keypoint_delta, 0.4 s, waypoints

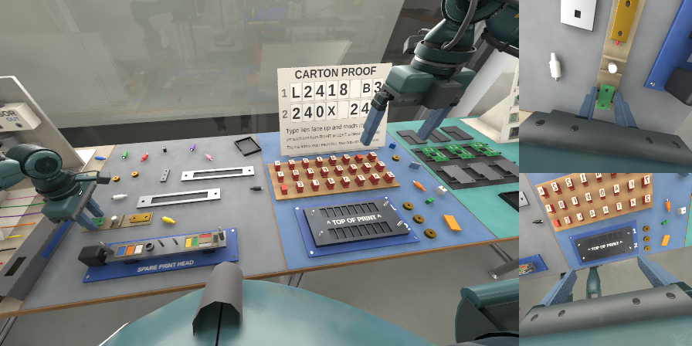R 264 226 330, 0 100 0, 99 0 14, 110. L -443 476 299, 0 100 -1, 14 0 -99, 30. Base. Head -8 45. Camera 1301, 0 71 71, 100 0 0

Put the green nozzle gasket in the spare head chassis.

L499500500498500512502500487 B500500500
